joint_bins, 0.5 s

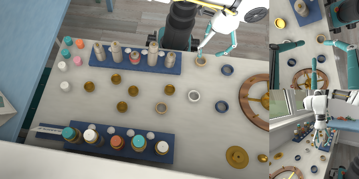R joints 112 12 -106 113 -80 74 145, 352 76 144, 0 -1 -100, -67 74 0, 64, tips 0 -38 200, 33 20 200, -33 19 199. Torso joints 261. Base. Camera 812 -128 779, -38 -8 -92, -14 99 -3

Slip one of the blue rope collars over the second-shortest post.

106 76 119 75 120 118 115 94 128 128 128 128 128 128 128 128 128 127 128 128 128
